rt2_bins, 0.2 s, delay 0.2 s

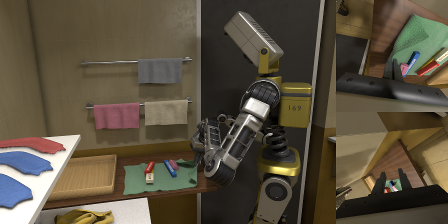R 413 -110 94, 69 11 -71, -70 -11 -70, 34. L 334 103 70, 35 -6 -93, 75 61 25, 2. Base. Camera -9 1129 571, 42 -88 -23, -91 -42 -3

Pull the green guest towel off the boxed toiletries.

0 128 128 128 128 128 128 176 123 125 118 135 131 128 254 128 128 128
